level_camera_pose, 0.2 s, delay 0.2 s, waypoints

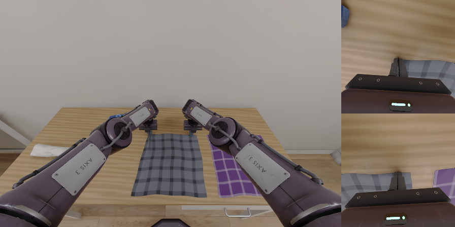R 136 701 499, 1 100 0, 100 -1 0, 0. L -137 701 501, 0 100 0, 100 0 1, 3. Base. Head 0 45. Camera 1534, 0 71 70, 100 0 0
R534675375501600500600499500000 L466675375500600500600500501003 B500500500 E500500

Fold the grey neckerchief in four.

R535674375500600500600500500026 L465676375500600500600500501004 B501500500
